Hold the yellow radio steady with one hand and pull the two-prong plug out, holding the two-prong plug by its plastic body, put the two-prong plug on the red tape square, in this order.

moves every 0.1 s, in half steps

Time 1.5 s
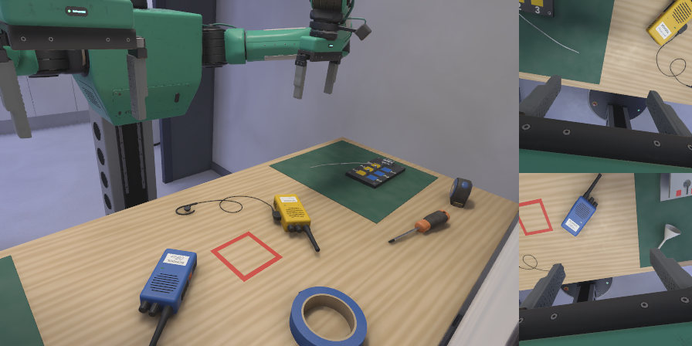C528 R453538334500600500428500431110e370523347 L535548444500600500427500431110e560523529

R500498502 L500498502500500500470
L496506493500504500500e499496494
L492518482500510500500e497488485
R498498501 L488532466500518500500e497494470
L483546451500524500500e497510452
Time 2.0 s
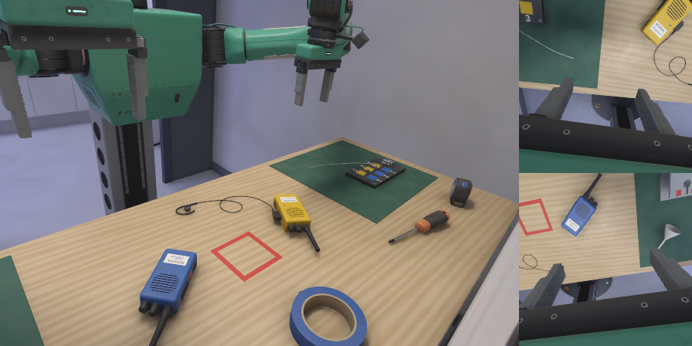C528 R453538334500600500428500431110e370523347 L534554438500600501421500438080e560521526

L480558438500530500500e497524437
L478566431498534500500e494530431
L476568428498536500500e492530432
L476568430498536500500
L477570433498532500500
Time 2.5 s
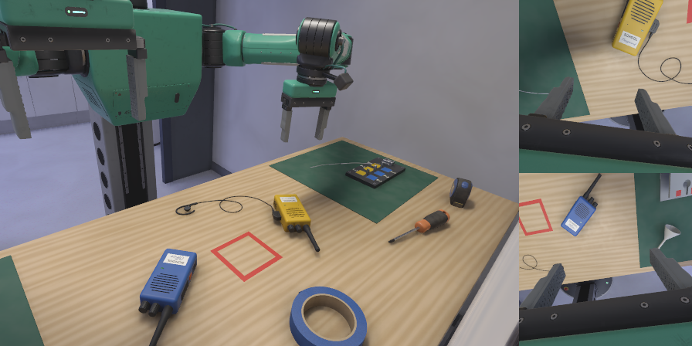C528 R453538334500600500428500431110e370523347 L528571420500600501406500465080e558528509

L480574438498528500500
L482578446498522500500
L485578459500514500500
L490566473498508500500
L494550482498504500500e494522484
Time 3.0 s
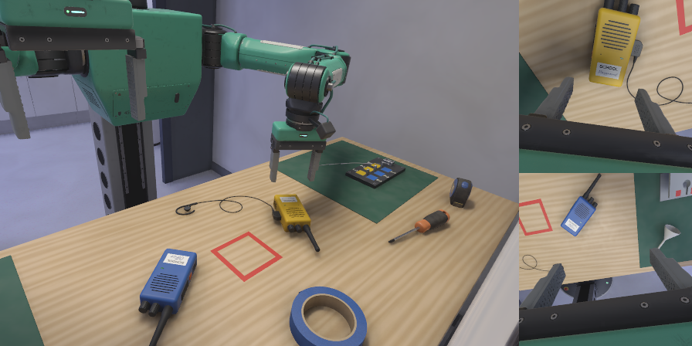C528 R453538334500600500428500431110e369523347 L525590408500600500402500480080e554538497

L498530491
hold
hold
L499498504
hold
hold
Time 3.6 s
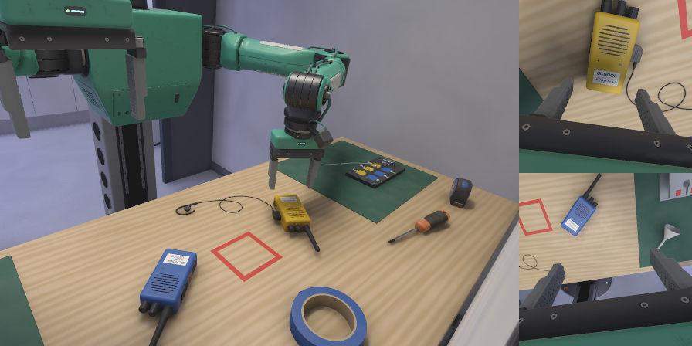C528 R453538334500600500428500431110e369523347 L524593407500600500402500480080e554539496

hold
L499496504
hold
hold
hold
L499514504
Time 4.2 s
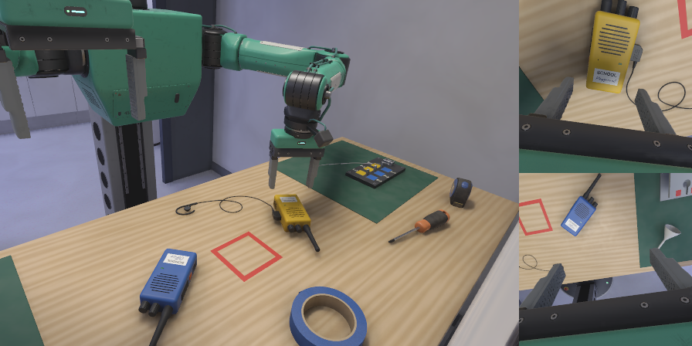C528 R453538334500600500428500431110e370523347 L524593407500600500402500480080e554539496

L499530504
L499542504
L500544502
L497540503500502500500
L499528504
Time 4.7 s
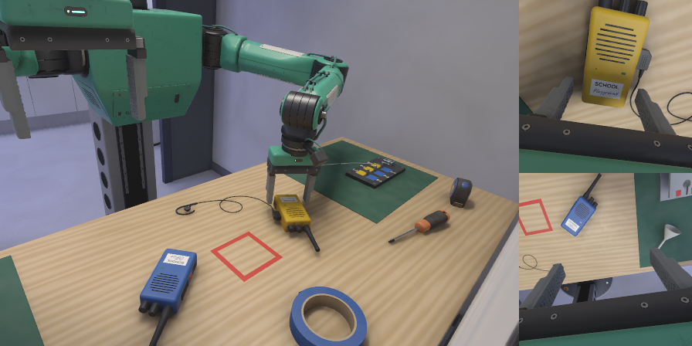C528 R453538334500600500428500431110e370523347 L524604407500600500402500481080e554545496

L500514502
hold
hold
hold
R507504520501504494460e494496501 L500498502500500500460
R518512537505510489460e487492501 L500496502500500500460
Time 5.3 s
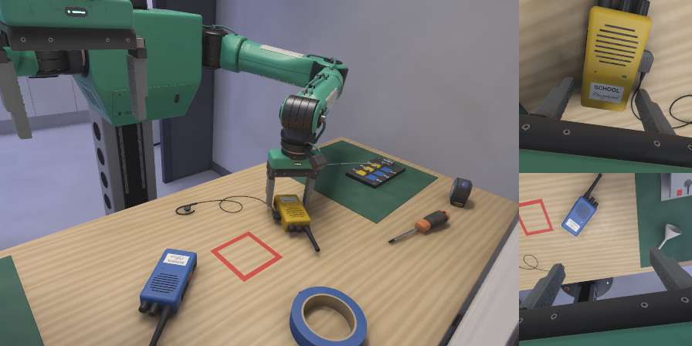C528 R453539335502600500427501432110e369522347 L524605407500600500402500481076e554546496

R529520558506514483460e479486503 L500482502500500500460
R536526573508518477460e479498501 L499464504500500500460
R541530584510520474460e484518498 L499436504497500503490
R546532589513522470476e486528497 L498418508498502508490
R548532590513522470500e493534496 L495422519498506518490
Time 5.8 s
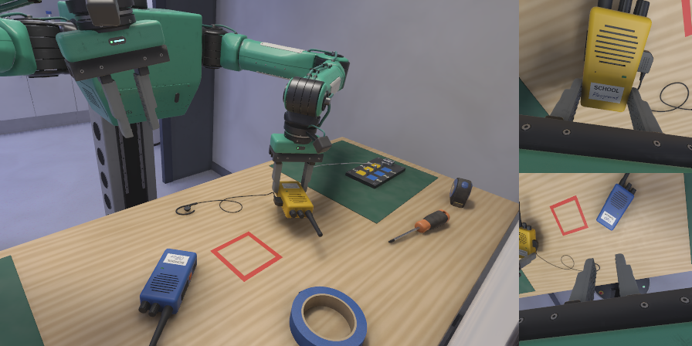C528 R463546353522597506419522445026e363523347 L524594408497600500402497481057e554541497

R548532590511524470500e499540496 L493442529497512530500
R548532592511524470500 L493468535495512536500
R548532592511522470500 L493486535497512538500
R546532589511522470500 L491496537497512538500
R547530587511522470500 L492496535497514536500
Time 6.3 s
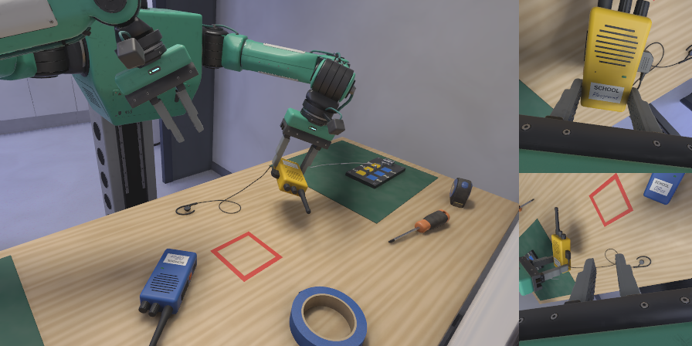C528 R475555376548587508419548466026e364532346 L522586416467594499406467492057e558545508

R547530587511522470500 L492496533496512534500
R547530587511522470500 L494496532496510532500
R547530587511524470500 L496496526498508526500
R547530586511524470500 L496494517498506518500
R550534584511522470500 L496496509498504510500
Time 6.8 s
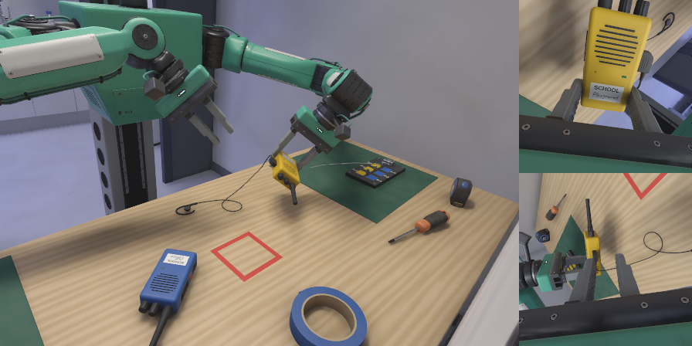C528 R488563398571571503430570488026e374542346 L521585423444583501417444501057e558551515

R551536578511520472500
R559540562510516478500e578562517
R564544540506510485500 L500498502500500500500
R557538520502506492500
R541528508
